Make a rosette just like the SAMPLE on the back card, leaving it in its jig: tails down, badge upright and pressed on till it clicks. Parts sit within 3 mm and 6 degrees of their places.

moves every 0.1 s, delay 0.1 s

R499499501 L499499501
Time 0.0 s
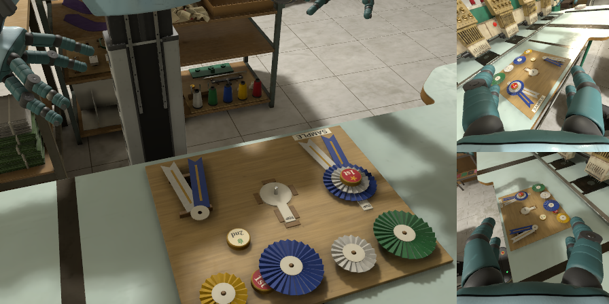C541 R439591398586552501496509400112t519434631i519566631m481566631r481434631e360607451 L558597487452531418419518555112t519566631i519434631m481434631r481566631e539619579

B504500500
B515500500
B529500500
B540500499
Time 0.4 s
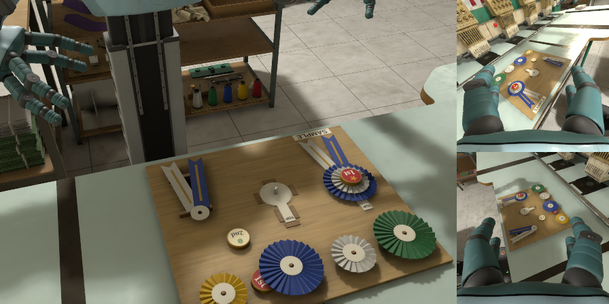C541 R440590396586551501496508400112t519434631i519566631m481566631r481434631e361607448 L559596485452531418419519555112t519566631i519434631m481434631r481566631e540619576

B544500499
B541500500
B532500500
B519500500
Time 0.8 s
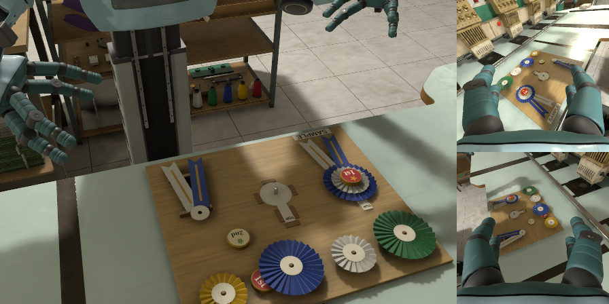C541 R447592376586552501496509401112t519434631i519566631m481566631r481434631e368607432 L567597465451532419419517555112t519566631i519434631m481434631r481566631e547619560

hold
hold
R499499503
hold
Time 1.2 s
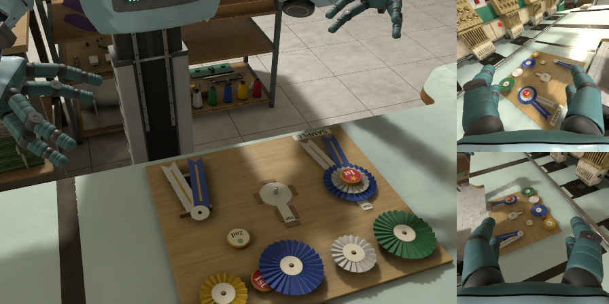C541 R447590376586552501496508400112t519434631i519566631m481566631r481434631e369607428 L567596464451531418419518555112t519566631i519434631m481434631r481566631e548619555

hold
hold
hold
hold
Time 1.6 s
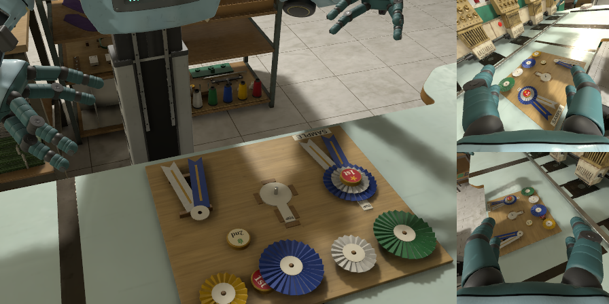C541 R448591374586552501496509400112t519434631i519566631m481566631r481434631e369607427 L567597463451532419419518555112t519566631i519434631m481434631r481566631e548619555

hold
hold
L500500500
hold
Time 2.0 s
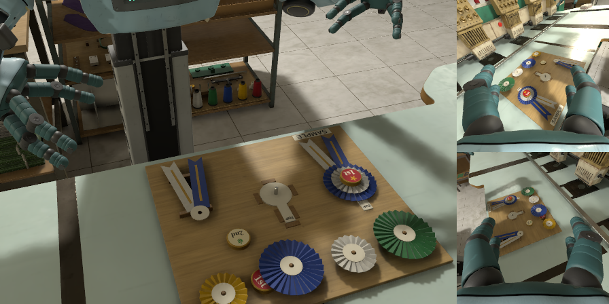C541 R448591375586552501496509400112t519434631i519566631m481566631r481434631e369607427 L567597463451531418419518555112t519566631i519434631m481434631r481566631e548619555

hold
L499500501
L497504499502500502500
L495511494505499505500e498505495
L490521488509498508500e496511490
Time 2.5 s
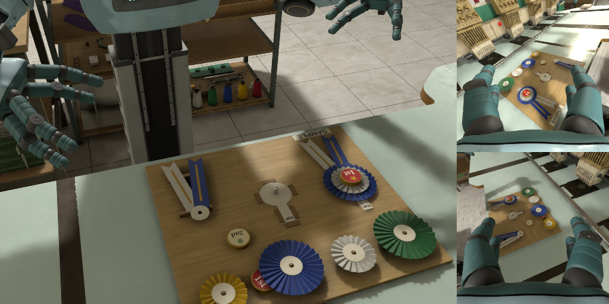C541 R448591375586552501496509400112t519434631i519566631m481566631r481434631e369607427 L567597463451532419418516556112t519566631i519434631m481434631r481566631e548619555

L484531481513497512500e493516484
L476540474517497515500e491520479
L467546467521497518500e488523472
L455549460525497519500e486525465
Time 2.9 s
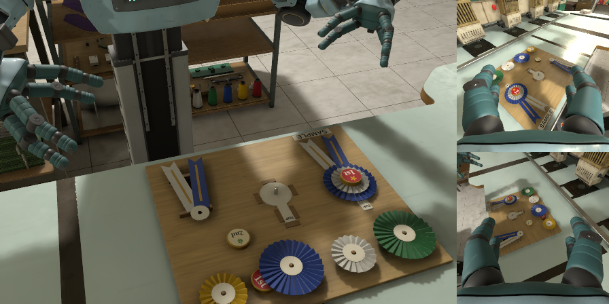C541 R448591375586552501496509400112t519434631i519566631m481566631r481434631e369607427 L562608456448537422416496554112t519566631i519434631m481434631r481566631e546623551

L442549453528497520500e484526458
L429544448530497518500e482526451
L416535445530497516500e480524444
L405523444529497512500e477521438
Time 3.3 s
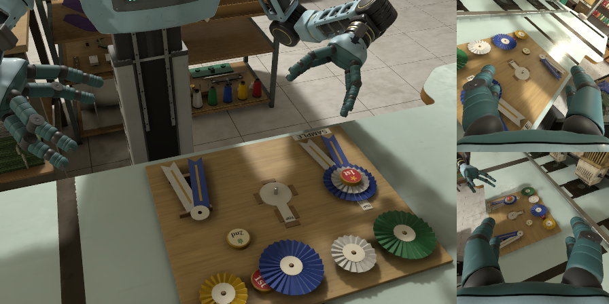C541 R448591375586552501496509400112t519434631i519566631m481566631r481434631e369607427 L543625441441547434419461545112t519566631i519434631m481434631r481566631e541632538

L396509446527496507500e475516433
L392496451524494502500e473509431
L395491459520490495500e471503433
L410496469515486485500e470499442
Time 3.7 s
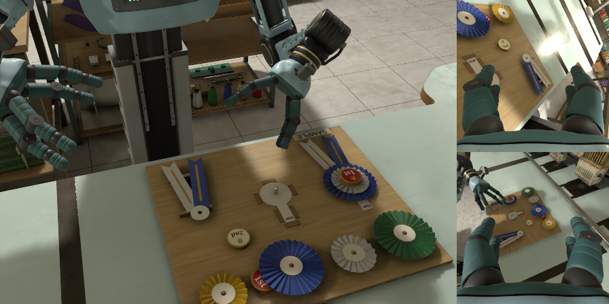C541 R448591374586552501496509400112t519434631i519566631m481566631r481434631e369607427 L509629423440560448422444526112t519566631i519434631m481434631r481566631e534638517

L432505478510483477500e471498454
L455508485504481472500e472497465
L470505490499480471500e474497473
L479497494495479472500e476496478
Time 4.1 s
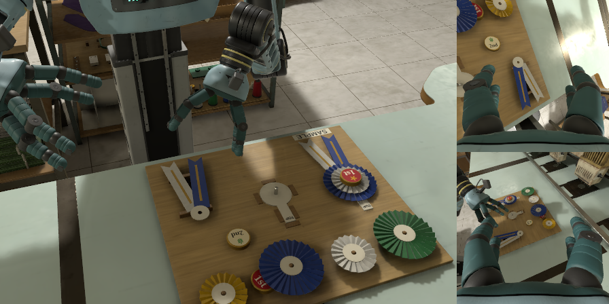C541 R447591374586552501496509400112t519434631i519566631m481566631r481434631e369607428 L488631415467579448407464504112t519566631i519434631m481434631r481566631e524637500

L483488498491479475500e478495481
L485481500488480478500e480495483
L487477503486482482500e483495486
L489476505486485486500e485496489
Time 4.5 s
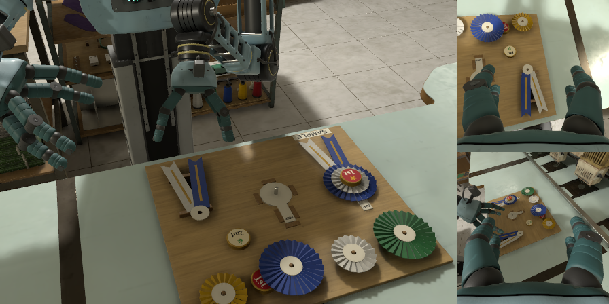C541 R448591375586552501496509400112t519434631i519566631m481566631r481434631e369607427 L483628413503578437402491483112t519566631i519434631m481434631r481566631e517636494

L492477506487488489500e488496491
L494480506489491492500
L496486505492493495500
L498491503
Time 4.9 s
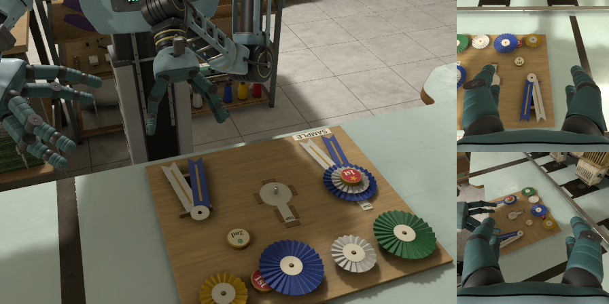C541 R448591375586552501496509400112t519434631i519566631m481566631r481434631e369607427 L480620414522567429404500471112t519566631i519434631m481434631r481566631e512635490

L499496502497498499500
hold
hold
hold
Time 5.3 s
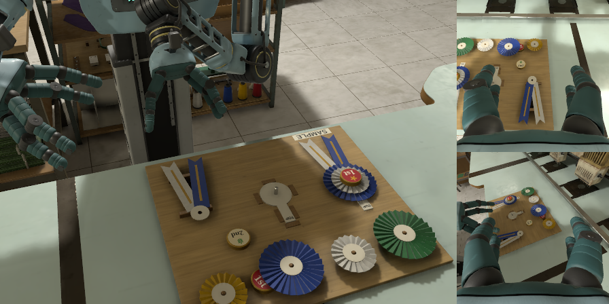C541 R448591374586552501496509400112t519434631i519566631m481566631r481434631e369607427 L480619415525564427405500468112t519566631i519434631m481434631r481566631e512634490

hold
hold
L501499502
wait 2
L501500502t500499500i500501500m500501500r500499500
L501505502t500488500i500512500m500512500r500488500
L501513502
L501526502t500489500i500511500m500511500r500489500
L501540502t500496500i500504500m500504500r500497500
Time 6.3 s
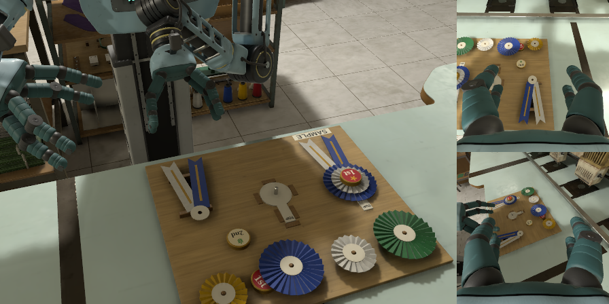C541 R448591374586552501496509400112t519434631i519566631m481566631r481434631e369607427 L480620415525564427405500468099t519557632i519442632m481442632r481558632e512635491

L501553502t500490501i500516502m500516502r500484502e517510527
L501561503t500496500i500504500m500504500r500496500e518509529
L501562503e517507526
L501556503t500495500i500507500m500507500r500493500e513505522
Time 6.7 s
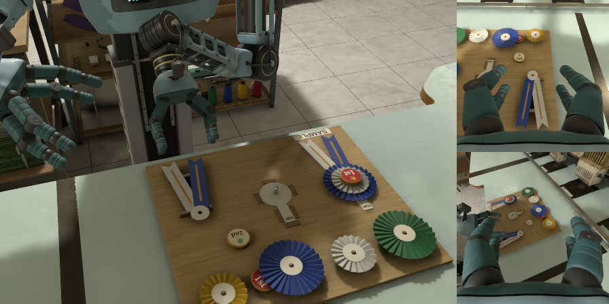C541 R448591375586552501496509400112t519434631i519566631m481566631r481434631e369607427 L480636415525564427405500468079t519548632i519453633m481453633r481547633e517638499

L501543502t500480499i500530497m500530497r500471497
L501529502t500494500i500508500m500508500r500492500
L501516502t500507499i500492499m500492499r500508499
L500508502
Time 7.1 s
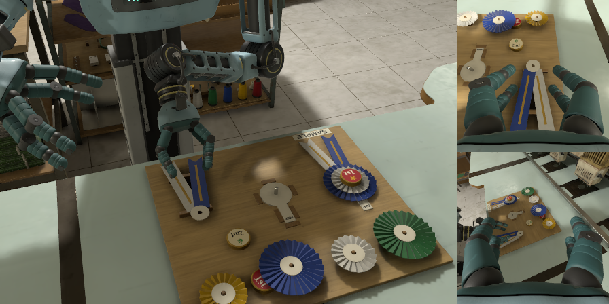C541 R448591375586552501496509400112t519434631i519566631m481566631r481434631e369607427 L480652415525564427405500468051t519536632i519469632m481469632r481532632e520639505

hold
Lt500503500
hold
hold
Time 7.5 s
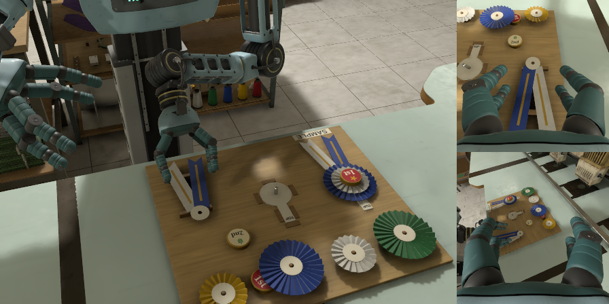C541 R448591375586552501496509400112t519434631i519566631m481566631r481434631e369607427 L480654415525564427405500468081t519549631i519452631m481452631r481548631e520640506

hold
L501505500
L501512500500501500500
L502519500
L502522500
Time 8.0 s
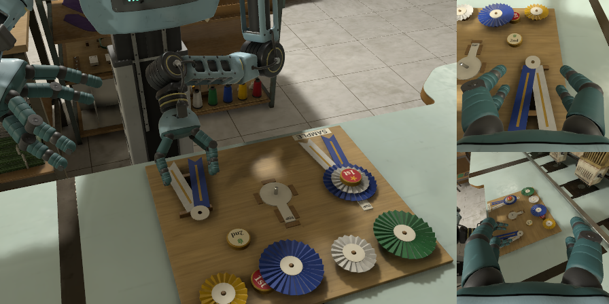C541 R448591375586552501496509400112t519434631i519566631m481566631r481434631e369607427 L480656415524564427405500468082t519549631i519451631m481451631r481549631e520640506

L501520501
L500515501t500494500i500505500m500505500r500495500
L500509501t500488500i500511500m500511500r500489500
hold
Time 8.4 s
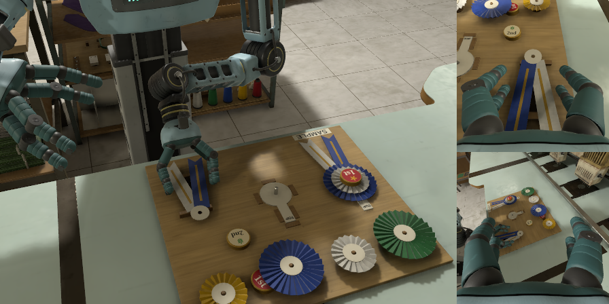C541 R448591375586552501496509400112t519434631i519566631m481566631r481434631e369607427 L480662415524564427405500469077t519547631i519453631m481453631r481547631e521640508

Lt500489500i500511500m500511500r500489500
Lt500488500i500511500m500506500r500494500
Lt500488500i500512500m500499500r500501500
Lt500499500i500501500m500501500r500499500
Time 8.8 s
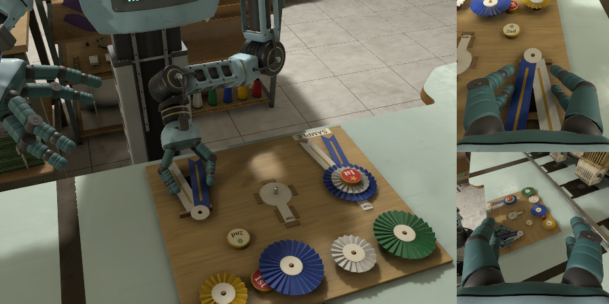C541 R448591375586552501496509400112t519434631i519566631m481566631r481434631e369607427 L480663415524564427405500469050t519532631i519466632m481460632r481540632e521640508

Lt500501499i500503499m500507499r500493499
Lt500499499i500506498m500513499r500487499
Lt500495498i500510497m500515498r500485498
Lt500495499i500508498
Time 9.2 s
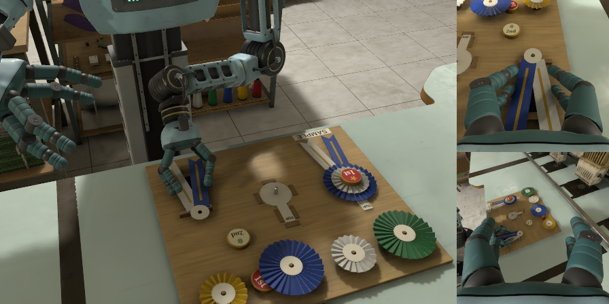C541 R448591375586552501496509400112t519434631i519566631m481566631r481434631e369607427 L480663415524564427405500469041t519529631i519472631m481461631r481540631e521640508

hold
hold
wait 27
L500494501e502499496
L502488502e503498496
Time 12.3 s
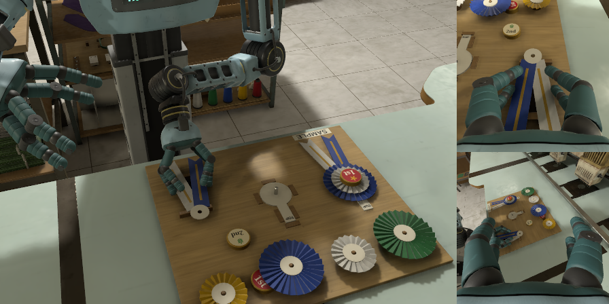C541 R448591375586552501496509400112t519434631i519566631m481566631r481434631e369607427 L480663415524564427405500469031t519525630i519478629m481461631r481539631e521640508

L512483506e510498501
L526482511e520498509
L543486517e534496520
L556492522e544491529
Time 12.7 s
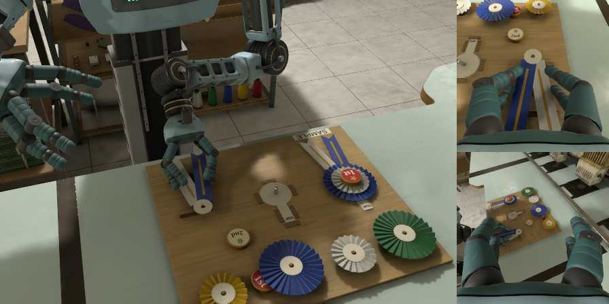C541 R447591374586551501496509400112t519434631i519566631m481566631r481434631e369607427 L483659416524564427405500469031t519525630i519478629m481461631r481539631e524639509

L564497525e551485536
L566499526500499500500e553479538
L563501525e550474537
L556502523e545472534
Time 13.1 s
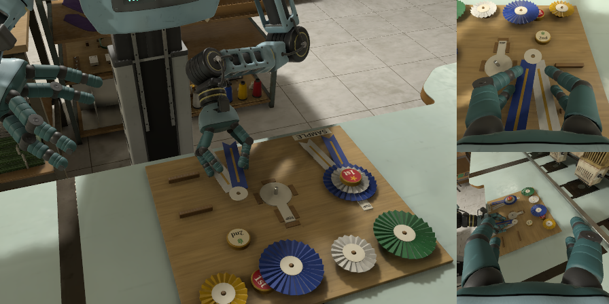C541 R448591375586552501496509400112t519434631i519566631m481566631r481434631e369607427 L503657423523564427405499469031t519525630i519478629m481461631r481539631e540635520

L542504517t500492499i500508499m500513498r500487498
L528505511t500500501i500497502m500502501r500497501
L515505506t500500501i500500501m500501501r500499501
L507503504t500504502i500494502m500497502r500502502
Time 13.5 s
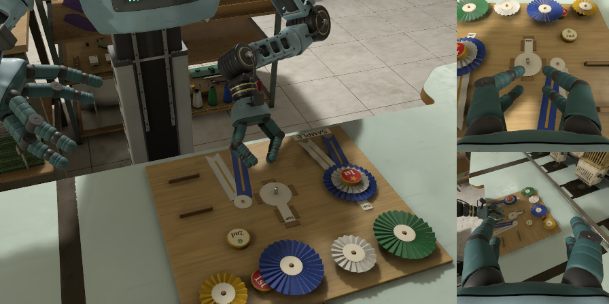C541 R448591375586552501496509400112t519434631i519566631m481566631r481434631e369607427 L518658429524564427405499469024t519521629i519481629m481477629r481523629e552627529

Lt500502501
hold
hold
hold
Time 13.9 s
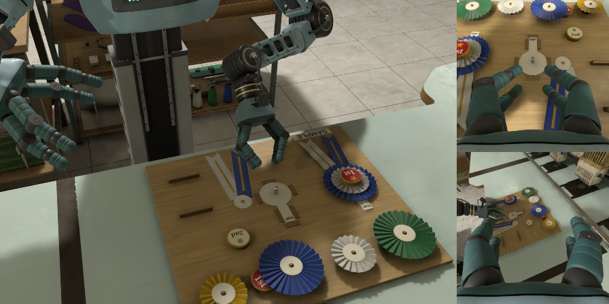C541 R448591375586552501496509400112t519434631i519566631m481566631r481434631e369607427 L520659430524564427405500468033t519525631i519476631m481474631r481525631e553626531

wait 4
L498499501502500500500t500506500i500494500m500495500r500506500
L496499500505501501500t500518500i500482500m500483500r500518500
L492498499510501503500t500526500i500473500m500474500r500527500
L489498499514501504500
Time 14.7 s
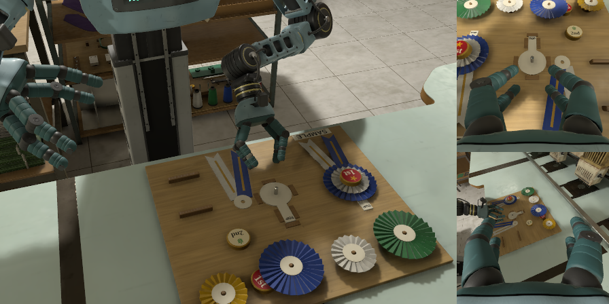C541 R448591375586552501496509400112t519434631i519566631m481566631r481434631e369607427 L519659430523567429405500469053t519535632i519467631m481466632r481533632e553627530

L486497498519501506500
L485498498522502506500e488509464
L485498498523502507500i500498500e487508460
L485498498524502507500
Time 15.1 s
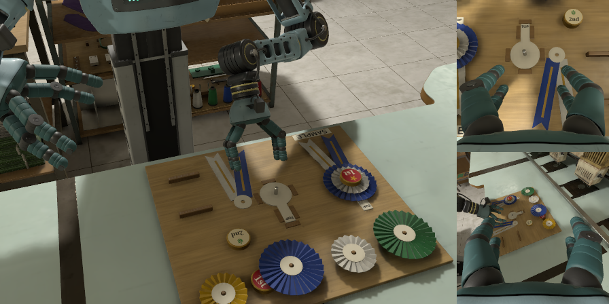C541 R448591375586552501496509400112t519434631i519566631m481566631r481434631e369607427 L515659430518581445405501470087t519552631i519448631m481449631r481552631e550630522

L486498498524502507500
L485498498524502507500
L485498498524502508500
L484498499524502508500
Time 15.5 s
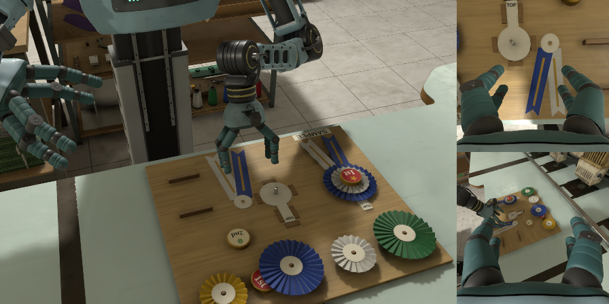C541 R448591375586552501496509400112t519434631i519566631m481566631r481434631e369607427 L510659429510594468404501472088t519552631i519448631m481448631r481552631e545632509

L484498499523502507500
L485499500520502506500e487493466
L487499500515501504500e494491473
L491499501510501503500e500491481
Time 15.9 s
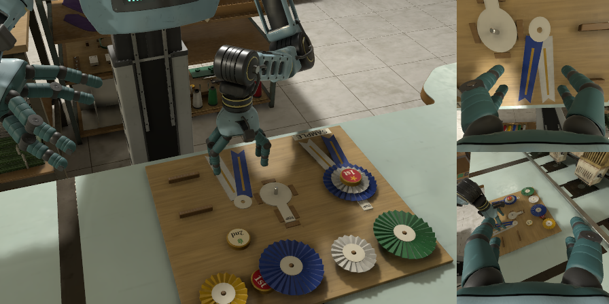C541 R448591374586552501496509400112t519434631i519566631m481566631r481434631e369607427 L504659429502600493403500475088t519552631i519448631m481448631r481552631e538632497

L495499501506500502500e503493488
Le504494492
hold
hold
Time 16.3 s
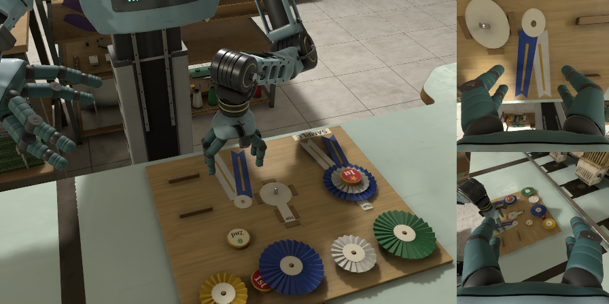C541 R448591375586552501496509400112t519434631i519566631m481566631r481434631e369607428 L502659429500600500403500475088t519552631i519448631m481448631r481552631e538629492

hold
hold
L501505501
L500511501
L500517501
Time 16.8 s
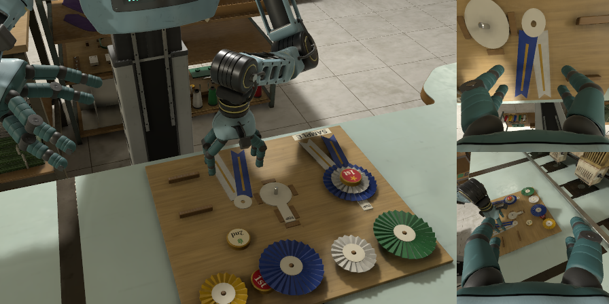C541 R448591375586552501496509400112t519434631i519566631m481566631r481434631e369607428 L502660429500600500403500475088t519552631i519448631m481448631r481552631e539629491

L500520501
L500519501
L500515501t500495500i500506500m500505500r500495500
Lt500488500i500512500m500511500r500489500
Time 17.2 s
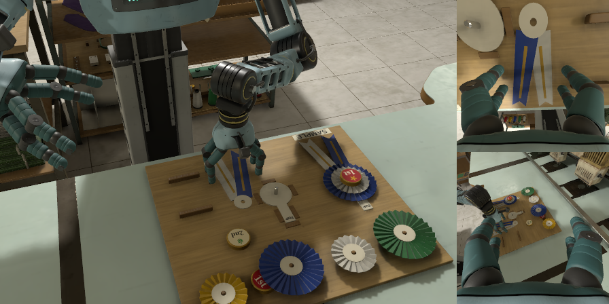C541 R448591375586552501496509400112t519434631i519566631m481566631r481434631e369607428 L502666429500600501403500475087t519552631i519448631m481448631r481552631e539630493

L501504501i500512500m500511500r500489500
Lt500489500i500512500m500511500r500489500
Lt500488500i500512500m500511500r500489500
Lt500488500i500512500m500512500r500488500
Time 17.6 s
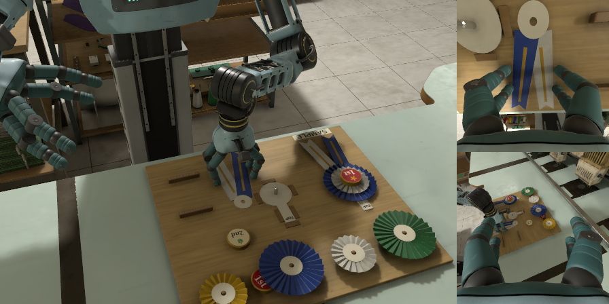C541 R448591375586552501496509400112t519434631i519566631m481566631r481434631e369607428 L502667429500600500403500475062t519539631i519461631m481459631r481541631e538630494

Lt500488500i500512500m500512500r500488500
Lt500489500i500512500m500512500r500488500
Lt500499500i500505500m500500499r500500499
Lt500497499i500505499m500505499r500495499
Lt500493498i500510497m500510498r500490498
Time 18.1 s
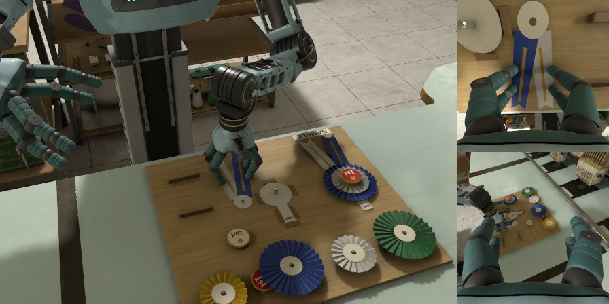C541 R447591375586552501496509400112t519434631i519566631m481566631r481434631e369607428 L502667429500600500403500475044t519530632i519470632m481464631r481535631e538630494

Lt500489497i500515496m500515497r500484497
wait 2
L501496502
L501490502
L501481502
L504474502e509491491
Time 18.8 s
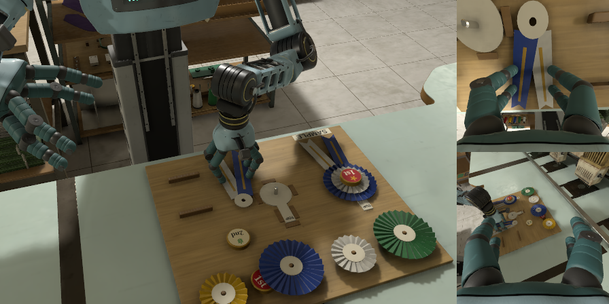C541 R448591374586552501496509400112t519434631i519566631m481566631r481434631e369607428 L502666429500600500403500475044t519530631i519469631m481464631r481535631e539630494

L515476506500499500500e523485495
L528482510500497500500e537480503
L538491513500496500500e543478512
L540498514500496500500e539480517
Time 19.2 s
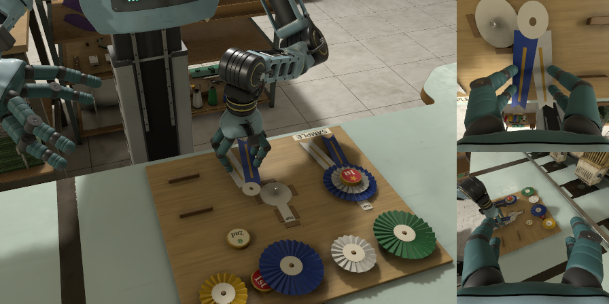C541 R447591374586551501496509400112t519434631i519566631m481566631r481434631e369607428 L508658431500600500404500473044t519530631i519469631m481464631r481535631e545627493

L532503512501496500500e527487517
L522505509e516493513
L511505505
L505503503500499500500
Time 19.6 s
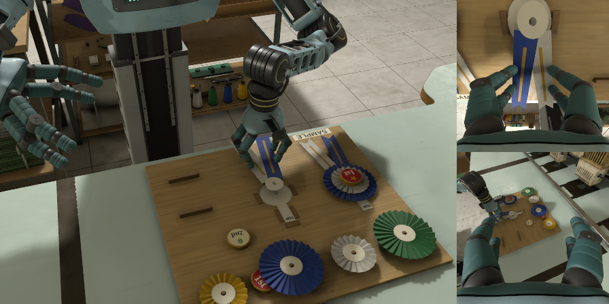C541 R448591375586552501496509400112t519434631i519566631m481566631r481434631e369607428 L518659434500600500405500469044t519529631i519469631m481464631r481535631e555621498

hold
L501500501
hold
hold
hold
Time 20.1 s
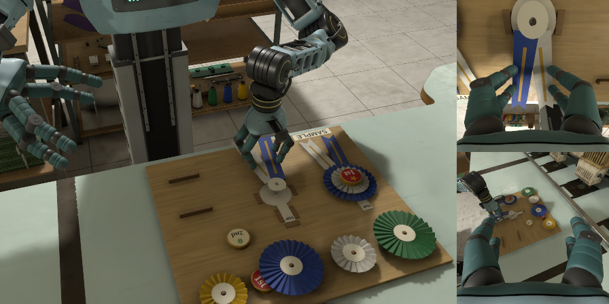C541 R448591375586552501496509400112t519434631i519566631m481566631r481434631e369607428 L518660434500600500405500469044t519529631i519469631m481464631r481535631e556621499

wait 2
L500500501
L500500500
L500501500
L500502500
L500503501
L500503501
L500504501
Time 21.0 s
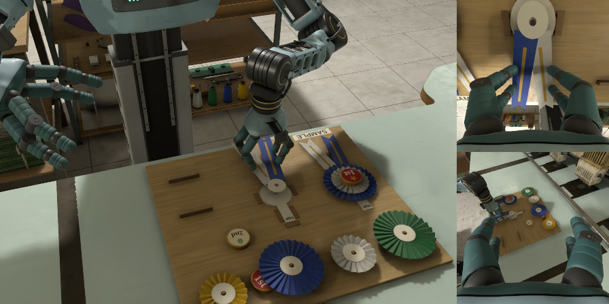C541 R448591375586552501496509400112t519434631i519566631m481566631r481434631e369607428 L518661434500600500405500469044t519529631i519469631m481464631r481535631e555621499

L501504501
L501504501
L501505501
L500506501
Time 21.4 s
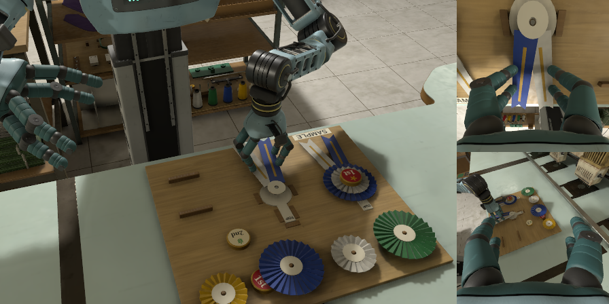C541 R448591375586552501496509400112t519434631i519566631m481566631r481434631e369607428 L518662434500600500405500469044t519529631i519469631m481464631r481535631e555622499

L500508501
L500508501
L500507501
L500505501
